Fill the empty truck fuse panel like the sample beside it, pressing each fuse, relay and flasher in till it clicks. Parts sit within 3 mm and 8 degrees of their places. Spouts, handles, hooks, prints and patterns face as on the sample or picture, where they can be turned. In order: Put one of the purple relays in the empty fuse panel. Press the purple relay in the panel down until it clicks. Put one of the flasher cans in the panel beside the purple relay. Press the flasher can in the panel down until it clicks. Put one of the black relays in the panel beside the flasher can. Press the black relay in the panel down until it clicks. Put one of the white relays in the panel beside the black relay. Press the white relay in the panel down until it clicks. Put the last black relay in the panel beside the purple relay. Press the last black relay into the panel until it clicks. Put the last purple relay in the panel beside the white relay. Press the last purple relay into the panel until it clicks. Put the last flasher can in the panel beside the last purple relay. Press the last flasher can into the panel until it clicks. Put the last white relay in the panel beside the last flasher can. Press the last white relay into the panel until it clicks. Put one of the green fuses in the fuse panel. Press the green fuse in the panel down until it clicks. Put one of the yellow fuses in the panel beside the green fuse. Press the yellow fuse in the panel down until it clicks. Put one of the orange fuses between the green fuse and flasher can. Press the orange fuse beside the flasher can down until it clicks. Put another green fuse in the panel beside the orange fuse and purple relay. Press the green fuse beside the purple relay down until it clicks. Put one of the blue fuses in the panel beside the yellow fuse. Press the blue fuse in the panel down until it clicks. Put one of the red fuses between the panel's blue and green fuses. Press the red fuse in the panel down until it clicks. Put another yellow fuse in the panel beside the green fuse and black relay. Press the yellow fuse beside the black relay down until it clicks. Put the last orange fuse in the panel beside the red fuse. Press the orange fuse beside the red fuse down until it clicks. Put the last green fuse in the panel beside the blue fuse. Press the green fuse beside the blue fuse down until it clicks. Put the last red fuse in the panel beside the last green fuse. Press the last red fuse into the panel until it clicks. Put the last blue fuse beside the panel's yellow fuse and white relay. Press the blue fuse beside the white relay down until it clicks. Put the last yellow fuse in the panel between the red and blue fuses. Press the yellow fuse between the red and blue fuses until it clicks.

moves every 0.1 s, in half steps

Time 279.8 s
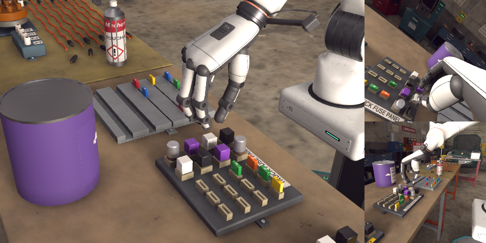C531 R517611442496600498413495451016t522548677i534585678m509585678r486557593l469556584e617509529

R436500609l501500501
R437500607502502501500
R434500608
R435500606502502501500
R434500608
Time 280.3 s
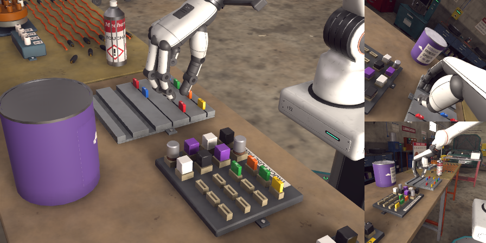C531 R499611471496600497412495453016t522548677i534585678m509585678r486557594l470555584e618509528

R437502607504502502500
R439512603504502502500
R443520595502502501500
R456534574
R471544550
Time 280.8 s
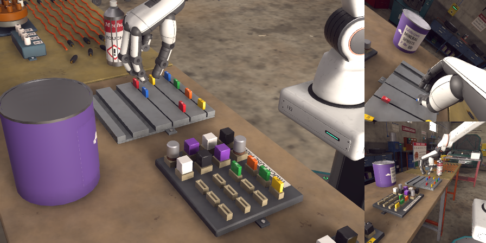C531 R484616496496600497411495454016t522548677i534585678m509585678r486557594l470555584e607509526

R487542525
R495534509
R500518500
hold
R503498499501502503500
